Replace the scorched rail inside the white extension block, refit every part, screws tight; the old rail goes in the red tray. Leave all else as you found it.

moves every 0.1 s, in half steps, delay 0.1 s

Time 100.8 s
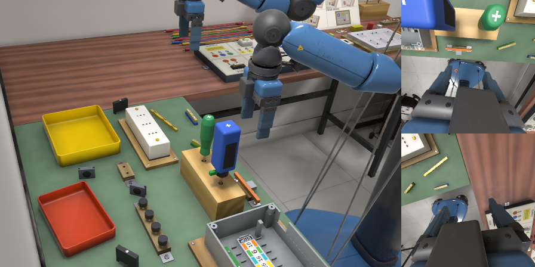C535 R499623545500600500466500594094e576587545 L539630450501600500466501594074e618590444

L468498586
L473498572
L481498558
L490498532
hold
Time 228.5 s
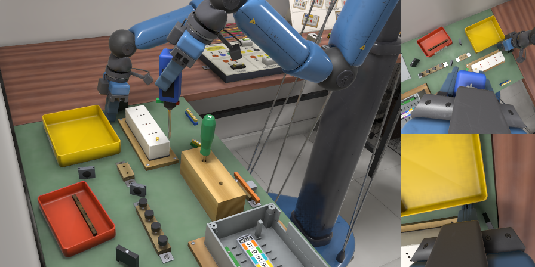C535 R445669503482598490455500589003e522584544 L487606449451587507514500599046e582597461

R511446508501510498500
R519432511502516494500
R523428512504522491500
R525448513505526486500
R526476511506530485500
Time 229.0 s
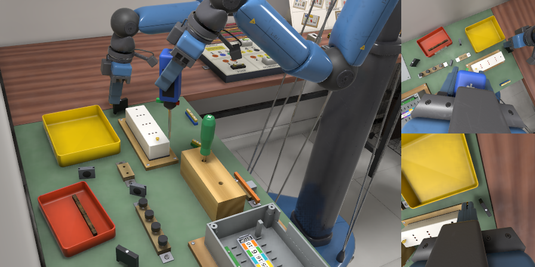C535 R449654505485599495468500595003e528588547 L487606449450587507514500599046e582597461

R525490510504532483500
R525494510503534482500
R525498510502534484500
R525500510502532484500
R526498509500532483500
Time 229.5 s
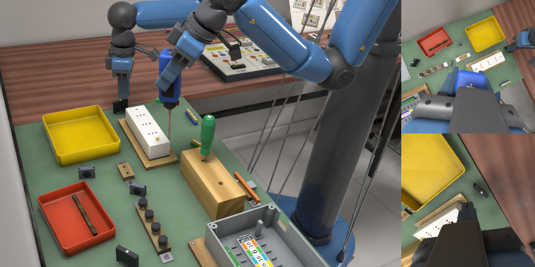C535 R456652508500600500499500600003e526587546 L487606449451587507514500599046e582597461

R526498509497532483500
R526500509497532483500
R524500507497532483500
R524500507494532484500
R524500507494532484500
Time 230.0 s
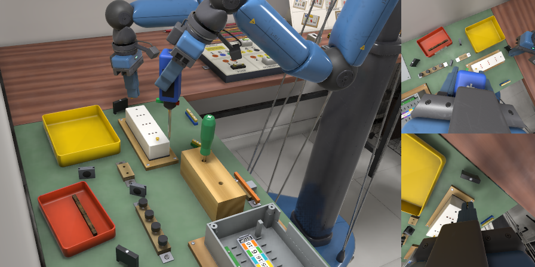C535 R463652510516599495530500595003e525587548 L487606449451587507514500599046e582597461

R525498506493532485500
R524498505492532484500
R524498505490532486500
R522498504490532486500
R524498505489532487500
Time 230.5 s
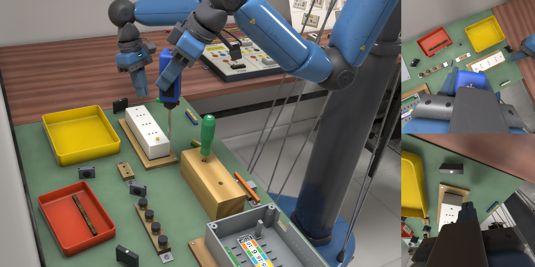C535 R470652511526595481558500581003e528589552 L487606449451587507514500599046e582597461

R521498505489532487500
R521500505489532487500
R520500502488532489500
R520502502485532490500
R519504504484532491500
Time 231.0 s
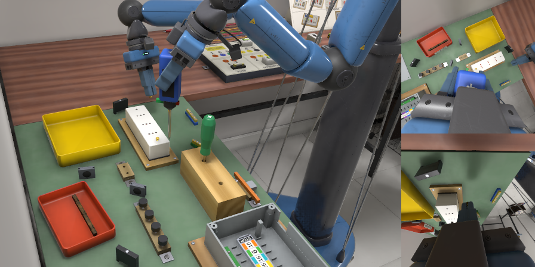C535 R475652512528588462580500560003e534593558 L487606449451587507514500599046e582597461

R519506504486532492500
R518508503486532492500
R515510503483532493500
R515512503482532494500
R515516503483532496500
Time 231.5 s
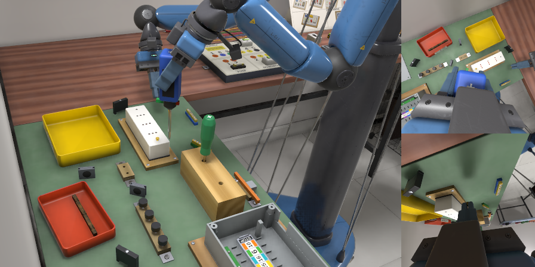C535 R480654513519579442595500532003e545596563 L487606449451587507514500599046e582597461

R515518503483532496500
R513520502482532497500
R512522504481530499500
R511522505480532500500
R512522504482532502500
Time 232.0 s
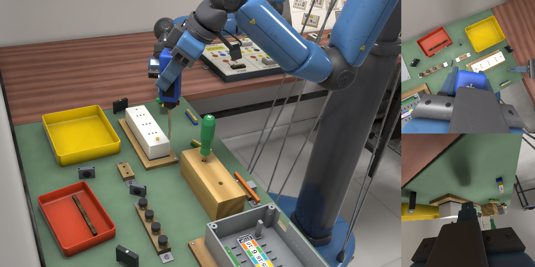C535 R483659514501567426600500502003e558599567 L487606449451587507514500599046e582597461

R511522505484528501500
R509520504487522501500
R505520503492514501500
R503518502496506502500
R500514500
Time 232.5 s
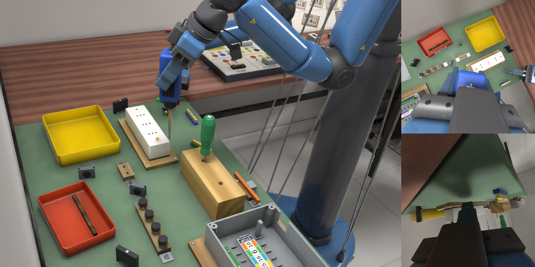C535 R485665515484557420598500481003e567599568 L487606449450587507514500599046e582597461

R500510500500500500513
R500504500
hold
hold
hold
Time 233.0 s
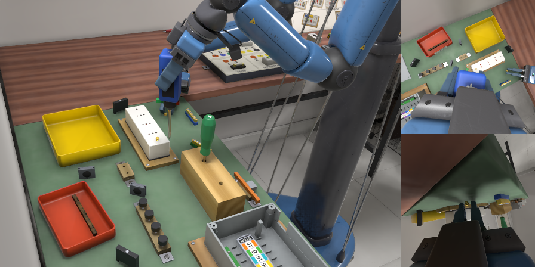C535 R485667515484557420598500481016e567599568 L487606449451587507514500599046e582597461

hold
R502490501508500499500
R502484501517500497500
R500486500525500496500
R501492498532500493504
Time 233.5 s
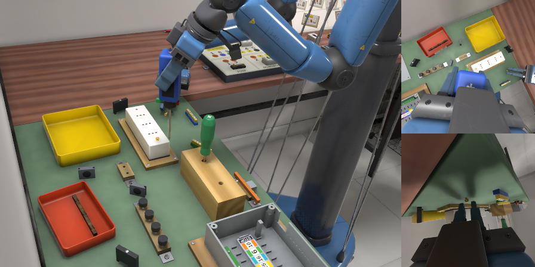C535 R485665515485564425598500481016e568599568 L487606449451587507514500599046e582597461

R502496497533500492500
R501498496533500494500
R498500496533500494500
R500502497535500493500
R500500497535500493500
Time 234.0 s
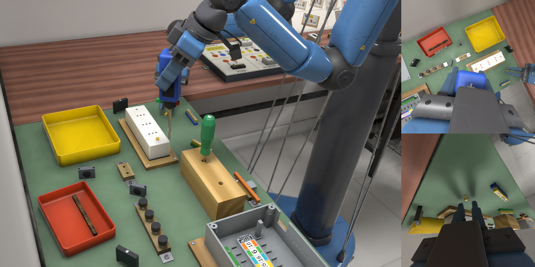C535 R485665514490586449598500481020e567599568 L487606449451587507514500599046e582597461

R500500497533500494500
R500500497533500494500
R500498497535500493500
R500498497535500493500
R500498497532500493500
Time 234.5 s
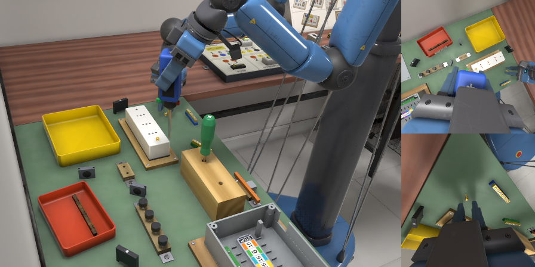C535 R485665513495598480598501481020e559599564 L487606449451587507514500599046e582597461

R500496497526500494500
R501496498522500496500
R502498501514500498500
hold
hold
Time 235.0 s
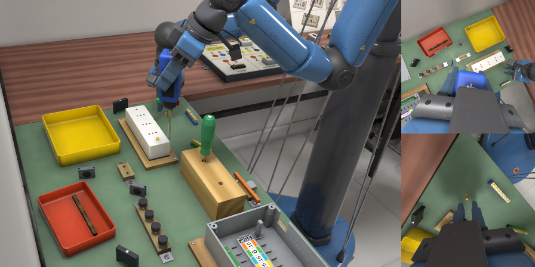C535 R485664513499600501598501480020e551597558 L487606449451587507514500599046e582597461

R500522503498500499500
R498542506498502499480
R499532504
hold
hold
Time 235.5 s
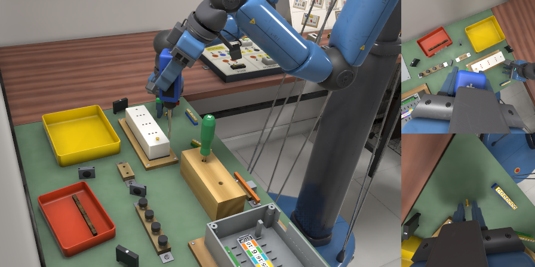C535 R485671514500600500598500480020e550597557 L487606449451587507514500599046e582597461

hold
hold
hold
hold
R500488497492500501500
R498474496482500504500
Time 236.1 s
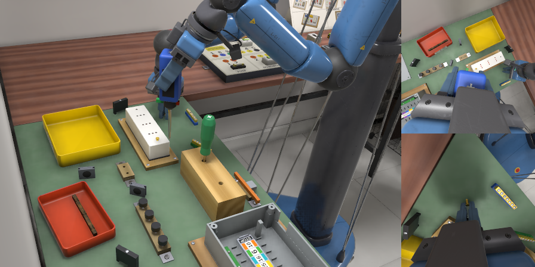C535 R485671514500600500598500480008e550597558 L487606449451587507514500599046e582597461

R497466493474500506500
R495464489468500507500
R489470487467502508500
R484474484465502507500
R481478482465502507500
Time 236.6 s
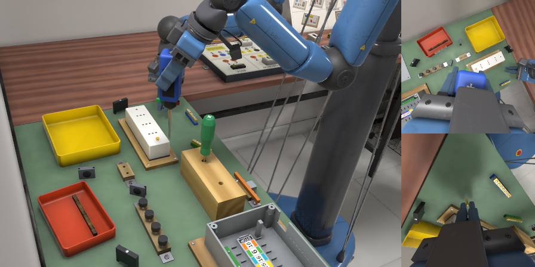C535 R483662511494597475598501479008e557598563 L487606449450587507514500599046e582597461

R480482483465502507500
R480482483465502507500
R478482482465502507500
R478482482464502509500
R480482483464502509500
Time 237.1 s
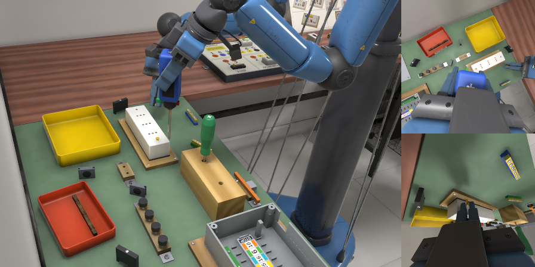C535 R477657506487583445597500477008e560599566 L487606449451587507514500599046e582597461

R480482483466502510500
R480482483466502510500
R480480483465502507500
R479480485465502507500
R479480485466502510500
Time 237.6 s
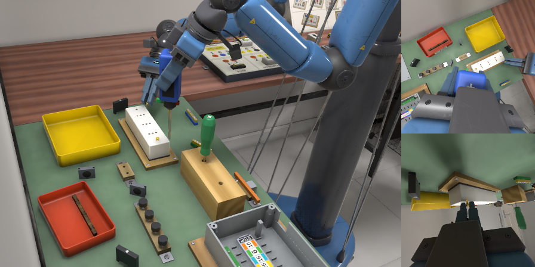C535 R472652501480558421597500476008e559599566 L487606449451587507514500599046e582597461

R480480486466502510500
R481484489467502508500
R485490490470502508500
R491502491475500507500
R495510497482500504500
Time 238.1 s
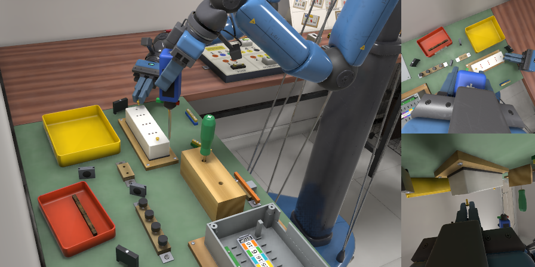C535 R466648498475529408596500474008e553598566 L487606449451587507514500599046e582597461

R499506502490500503500
hold
hold
hold
R501500498
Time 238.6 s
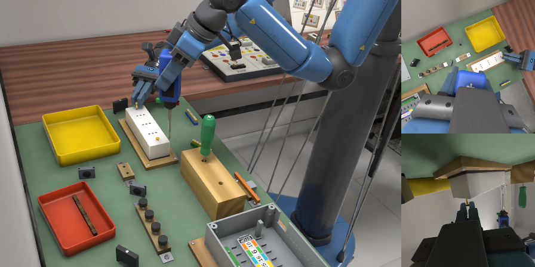C535 R465649498474521406596501474008e549597565 L487606449451587507514500599046e582597461

hold
R500502500
R500506500
R500506500
R502504501
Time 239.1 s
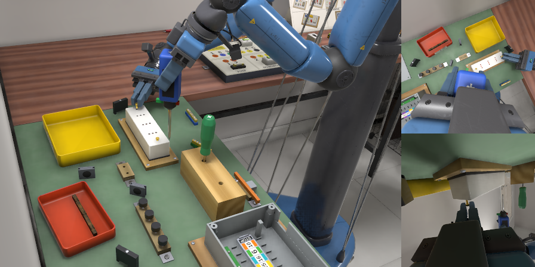C535 R465650497474521406597500474008e548597565 L487606449451587507514500599046e582597461

R502502501
R502502501
R500502500
hold
hold
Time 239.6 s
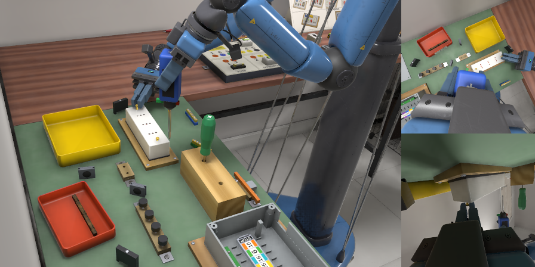C535 R465651497474521406597500474008e548597565 L487606449451587507514500599046e582597461

hold
R502500501
R502502501
R500504500
R500504500
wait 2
